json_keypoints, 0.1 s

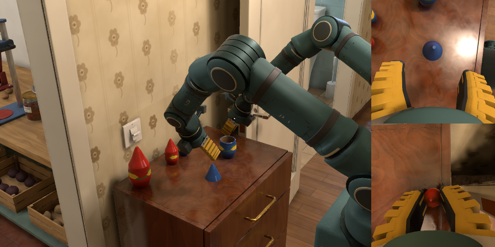R 711 -274 29, 48 6 -87, 14 -99 0, 20. L 600 48 127, 1 -50 -87, -100 0 -1, 65. Camera -91 970 800, 56 -69 -45, -79 -61 -4
{"right": {"points": [653.5, -281.3, 133.8, 708.6, -253.9, 28.9, 714.0, -293.3, 29.0]}, "left": {"points": [599.3, 108.1, 231.5, 557.3, 48.4, 127.1, 642.6, 48.4, 127.6]}}

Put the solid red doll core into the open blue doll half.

{"right": {"points": [652.6, -279.5, 143.8, 708.1, -255.3, 38.9, 712.6, -288.4, 39.0]}, "left": {"points": [599.5, 107.9, 231.5, 557.9, 48.3, 127.1, 642.2, 48.3, 127.5]}}
